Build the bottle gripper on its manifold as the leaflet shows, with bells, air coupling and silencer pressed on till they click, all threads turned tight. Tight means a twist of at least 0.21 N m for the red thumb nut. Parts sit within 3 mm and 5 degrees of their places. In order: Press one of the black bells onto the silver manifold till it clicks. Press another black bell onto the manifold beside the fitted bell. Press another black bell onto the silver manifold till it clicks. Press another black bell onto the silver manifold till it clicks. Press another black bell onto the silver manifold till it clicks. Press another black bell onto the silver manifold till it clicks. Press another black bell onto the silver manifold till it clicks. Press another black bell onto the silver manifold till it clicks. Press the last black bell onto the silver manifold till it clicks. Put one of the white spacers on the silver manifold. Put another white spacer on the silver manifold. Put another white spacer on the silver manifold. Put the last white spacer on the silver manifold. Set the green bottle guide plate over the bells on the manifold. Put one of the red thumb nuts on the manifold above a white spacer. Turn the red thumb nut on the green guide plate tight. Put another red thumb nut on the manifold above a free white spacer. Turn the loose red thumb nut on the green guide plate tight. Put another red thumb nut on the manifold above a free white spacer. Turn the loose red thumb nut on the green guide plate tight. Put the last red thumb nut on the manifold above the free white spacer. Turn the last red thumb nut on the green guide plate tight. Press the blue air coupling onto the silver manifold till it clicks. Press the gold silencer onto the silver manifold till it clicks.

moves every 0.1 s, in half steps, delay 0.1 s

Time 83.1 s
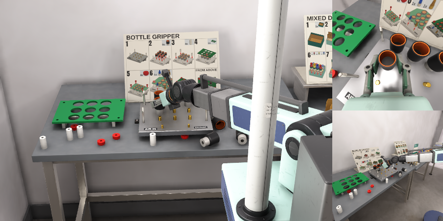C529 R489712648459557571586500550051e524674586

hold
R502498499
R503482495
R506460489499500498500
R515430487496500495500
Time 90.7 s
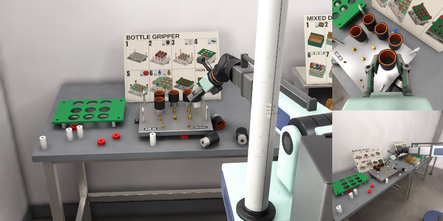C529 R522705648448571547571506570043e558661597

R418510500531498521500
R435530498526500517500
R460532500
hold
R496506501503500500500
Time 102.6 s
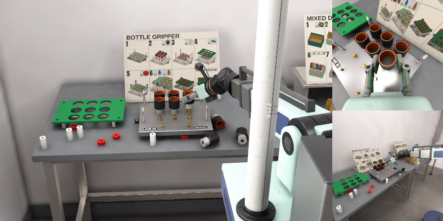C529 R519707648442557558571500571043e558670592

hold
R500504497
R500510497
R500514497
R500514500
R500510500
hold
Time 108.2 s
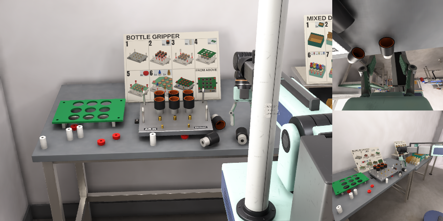C529 R566716610495591458599500488062e571662609

hold
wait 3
R500516500
R500534500
R501552502
R500556503
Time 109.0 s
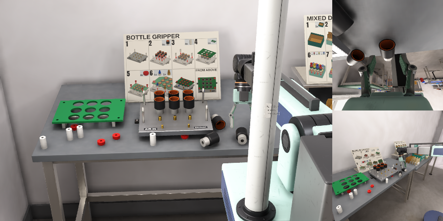C529 R565720610495591458599500488062e571664609

R500546503
R500530500
R500516500
R500506500500500500470
hold
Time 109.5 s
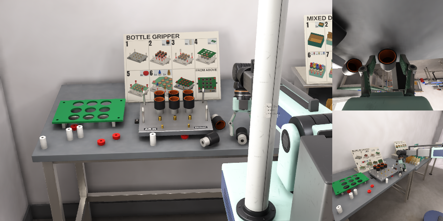C529 R565727610495591458599500488062e571671609

hold
hold
hold
hold
R500496500
R500476500501500502500
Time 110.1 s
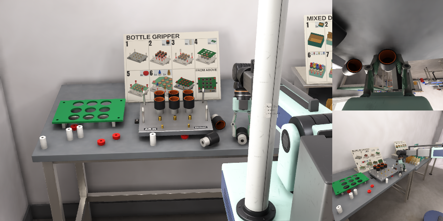C529 R565727610495591458599500488043e571672610

R500448500504498502500
R497418500511498504500
R491402502518496505500
R470406508529494509500
R445422516540492513500
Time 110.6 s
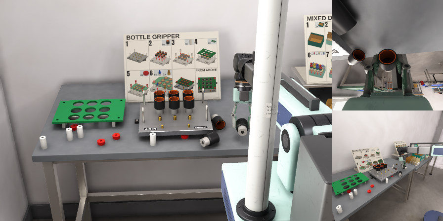C529 R565716611494593463599502489043e571660607

R422446523549492513500
R407464528554492514500
R392476531558490515500
R381482534563488514500
R377486536567488513500
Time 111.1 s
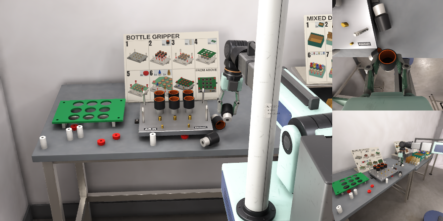C529 R549704615487599497599513499043e561647593

R374486535567490510500
R374486535569490509500
R374486535568490507500
R376484537569490506500
R376484537569492503500
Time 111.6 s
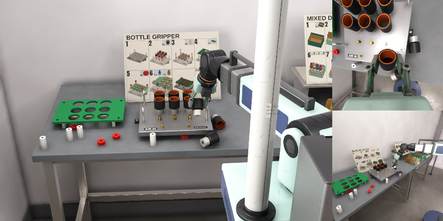C529 R522701623480588542598516514043e544650576

R380486533567494500500
R387490529562494499500
R400500526557496498500
R412514524552496499500
R432532517543496500500
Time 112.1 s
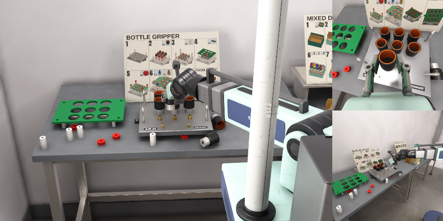C529 R498698631477560577597506524043e525661566

R458554507528496499500
R483554502516498500500
R494536500
hold
R500504500
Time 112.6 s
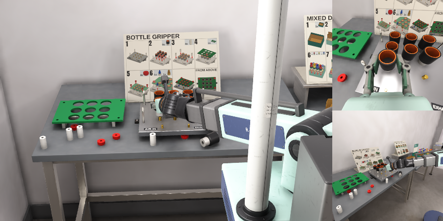C529 R489707633476542588597500526043e517677564

hold
hold
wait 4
R500504497
R500510497
R500514497
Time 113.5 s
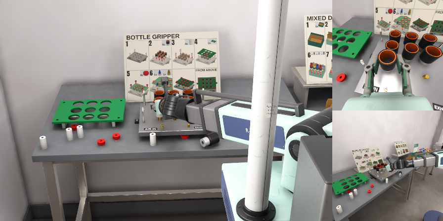C529 R489708633476542587597500526043e517677564

R500514500
R500510500
hold
hold
hold
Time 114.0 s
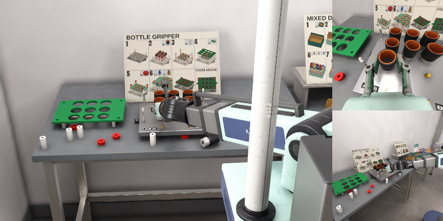C529 R489710633476542587597500526043e517679564

R500508500
R500516500
R500520500
R500520500
R502518499
R500522500
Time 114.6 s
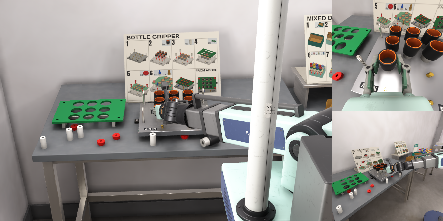C529 R489712633476542588597500526043e517681564

R500522500
R500518500
R500506500
R500496500
R500492500
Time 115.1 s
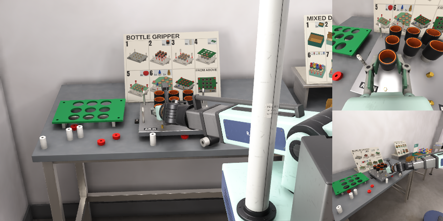C529 R489712633476541588596500526043e517682564

hold
hold
hold
R500496497
R502500499500500500510
